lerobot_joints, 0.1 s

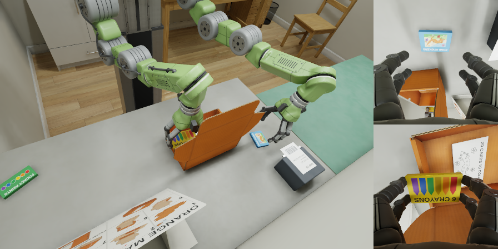R joints -12 21 72 26 104 165 36, 585 -94 961, 0 -1 -100, 16 99 -1, 90, tips 18 -56 147, 18 50 147, -18 51 147, -18 -55 147. L joints 11 63 22 15 146 138 -73, 677 240 935, -9 -33 -94, 97 -24 0, 93, tips 18 55 147, 18 -54 147, -18 -55 147, -18 54 147. Torso joints 626. Base. Camera 910 -346 1554, -49 38 -78, 49 86 11
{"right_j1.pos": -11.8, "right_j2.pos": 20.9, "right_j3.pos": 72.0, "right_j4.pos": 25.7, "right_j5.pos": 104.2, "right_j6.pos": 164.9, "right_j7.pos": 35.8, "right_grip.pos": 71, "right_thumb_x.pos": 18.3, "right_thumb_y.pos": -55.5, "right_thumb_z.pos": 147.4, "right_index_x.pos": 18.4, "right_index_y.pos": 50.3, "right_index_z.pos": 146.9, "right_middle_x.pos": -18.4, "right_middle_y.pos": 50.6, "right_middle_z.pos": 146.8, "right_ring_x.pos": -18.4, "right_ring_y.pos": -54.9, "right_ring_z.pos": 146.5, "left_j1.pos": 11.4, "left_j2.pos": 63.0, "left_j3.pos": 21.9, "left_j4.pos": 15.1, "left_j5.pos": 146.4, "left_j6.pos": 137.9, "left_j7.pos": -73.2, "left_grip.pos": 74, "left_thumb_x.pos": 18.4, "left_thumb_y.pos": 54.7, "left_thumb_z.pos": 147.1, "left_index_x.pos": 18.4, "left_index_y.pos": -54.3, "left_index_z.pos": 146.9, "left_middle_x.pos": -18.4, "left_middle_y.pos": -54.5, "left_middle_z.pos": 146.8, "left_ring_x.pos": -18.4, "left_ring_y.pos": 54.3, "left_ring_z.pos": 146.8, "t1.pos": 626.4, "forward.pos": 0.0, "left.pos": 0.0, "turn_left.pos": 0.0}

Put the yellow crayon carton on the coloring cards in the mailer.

{"right_j1.pos": -18.6, "right_j2.pos": 27.4, "right_j3.pos": 64.2, "right_j4.pos": 27.1, "right_j5.pos": 105.3, "right_j6.pos": 164.2, "right_j7.pos": 37.5, "right_grip.pos": 59, "right_thumb_x.pos": 18.3, "right_thumb_y.pos": -46.3, "right_thumb_z.pos": 148.2, "right_index_x.pos": 18.4, "right_index_y.pos": 32.4, "right_index_z.pos": 145.9, "right_middle_x.pos": -18.4, "right_middle_y.pos": 32.7, "right_middle_z.pos": 146.8, "right_ring_x.pos": -18.4, "right_ring_y.pos": -33.8, "right_ring_z.pos": 146.5, "left_j1.pos": 11.4, "left_j2.pos": 63.0, "left_j3.pos": 21.9, "left_j4.pos": 15.1, "left_j5.pos": 146.4, "left_j6.pos": 137.9, "left_j7.pos": -73.3, "left_grip.pos": 74, "left_thumb_x.pos": 18.4, "left_thumb_y.pos": 54.6, "left_thumb_z.pos": 147.2, "left_index_x.pos": 18.4, "left_index_y.pos": -55.1, "left_index_z.pos": 146.8, "left_middle_x.pos": -18.4, "left_middle_y.pos": -55.1, "left_middle_z.pos": 147.3, "left_ring_x.pos": -18.4, "left_ring_y.pos": 54.3, "left_ring_z.pos": 146.7, "t1.pos": 626.4, "forward.pos": 0.1, "left.pos": 0.0, "turn_left.pos": 0.0}
